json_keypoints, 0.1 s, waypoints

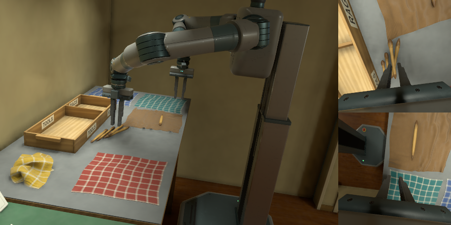R 368 -172 98, 0 0 -100, 100 -1 0, 29. L 612 229 54, -1 7 -100, -99 10 1, 21. Base. Camera 253 1526 604, 9 -94 -34, -99 -13 10
{"right": {"points": [367.7, -172.1, 218.3, 343.1, -171.6, 98.3, 392.1, -172.3, 98.3]}, "left": {"points": [612.7, 220.9, 174.0, 591.3, 231.2, 54.5, 632.4, 227.0, 54.0]}, "base": [0.0, 0.0, 0.000]}

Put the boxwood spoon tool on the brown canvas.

{"right": {"points": [367.8, -173.2, 218.1, 343.0, -172.6, 98.2, 392.0, -173.4, 98.1]}, "left": {"points": [618.2, 233.1, 152.9, 597.6, 241.5, 33.2, 638.7, 238.1, 33.0]}, "base": [0.0, 0.2, 0.000]}
